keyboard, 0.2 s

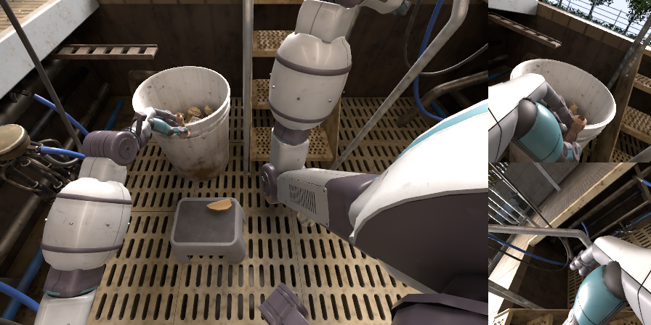R 277 155 585, 11 33 94, 97 19 -18, 119, tips 21 -14 152, 30 130 154, 6 130 155. L -220 497 497, 65 63 42, 54 0 -84, 20, tips 21 -35 153, 29 -74 154, 5 -76 154. Camera 1111, 0 82 57, 100 0 0

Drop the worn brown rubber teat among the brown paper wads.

L> a22 r16 w40 q3 x15
